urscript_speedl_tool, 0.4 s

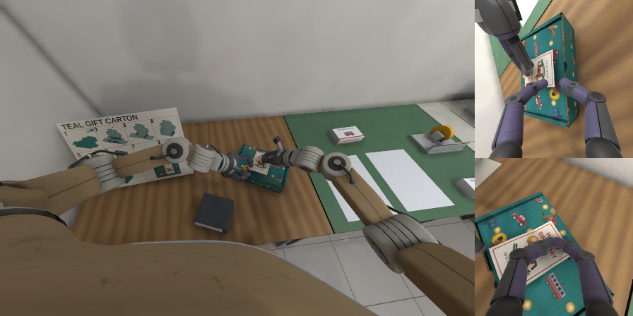R 124 570 409, -42 71 57, 81 0 59, 0, tips 0 -5 145, 0 5 145. L 47 548 325, 64 72 26, -31 56 -77, 19, tips 0 18 146, 0 -17 147. Base. Head 14 55. Camera 657, 0 82 57, 100 0 0

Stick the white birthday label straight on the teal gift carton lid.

speedl(in_tool([-0.032, -0.099, -0.049, 0.00, 0.00, 0.00]), a=5) # right
rq_move(255) # right
set_thumb([0.000, 0.000, 0.000]) # right
set_index([0.000, 0.000, 0.000]) # right
speedl(in_tool([-0.098, 0.028, -0.167, 0.35, 0.00, 0.20]), a=5) # left
rq_move(186) # left
set_thumb([0.000, 0.014, 0.000]) # left
set_index([0.000, -0.015, 0.000]) # left
set_base([0.000, 0.000, 0.000])
set_head([0.00, 0.00])
